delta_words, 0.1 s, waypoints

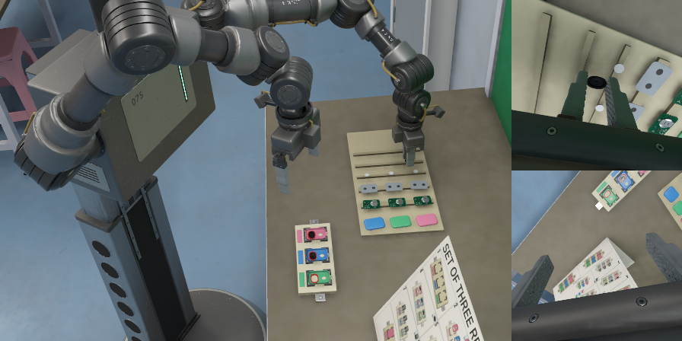R -15 928 995, 0 100 0, 52 0 85, 110. L 280 1301 1400, 1 100 0, 12 0 -99, 22. Camera 1349, -7 68 73, 99 11 0

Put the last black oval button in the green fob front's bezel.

R near 1 L left 32 up 3 near 41 tipaway 0 close 2
